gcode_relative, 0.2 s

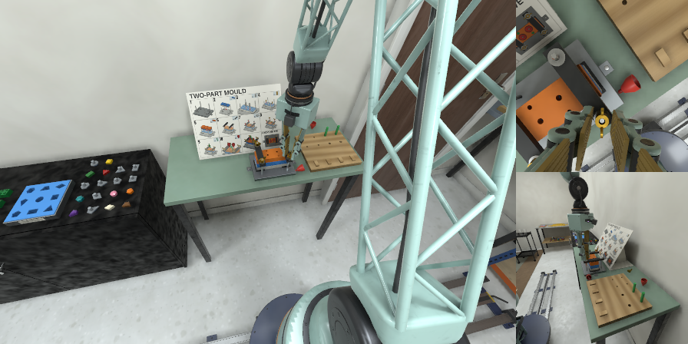R 628 -54 129, 0 0 -100, -69 -72 0, 26. Camera 56 195 726, 63 -13 -76, -20 -98 0

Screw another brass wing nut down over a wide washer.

G91 G1 X0.0 Y0.0 Z9.5
